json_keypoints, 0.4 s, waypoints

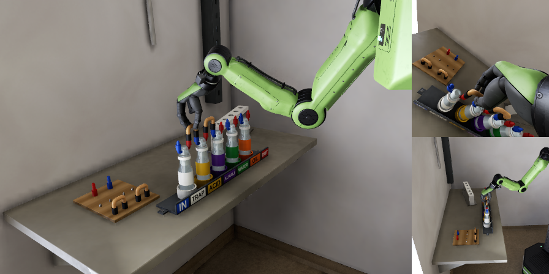R 571 -298 1012, -3 -1 -100, 88 -47 -2, 13, tips 15 32 124, 25 60 125, 6 60 125, -10 43 56. Base. Camera 346 748 1344, 16 -93 -33, -99 -16 -4
{"arm": {"points": [574.9, -297.6, 1131.7, 556.9, -290.7, 1012.1, 585.7, -306.1, 1011.3], "thumb": [14.6, 32.2, 123.7], "index": [24.5, 59.9, 124.9], "middle": [6.1, 60.0, 124.9], "ring": [-10.0, 43.2, 56.0]}, "base": [0.0, 0.0, 0.000]}

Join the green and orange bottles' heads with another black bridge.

{"arm": {"points": [573.7, -297.7, 1149.0, 554.6, -288.7, 1029.2, 588.7, -307.6, 1028.7], "thumb": [14.6, 28.8, 123.8], "index": [24.2, 64.9, 124.9], "middle": [6.0, 65.2, 124.9], "ring": [-10.0, 39.9, 62.9]}}
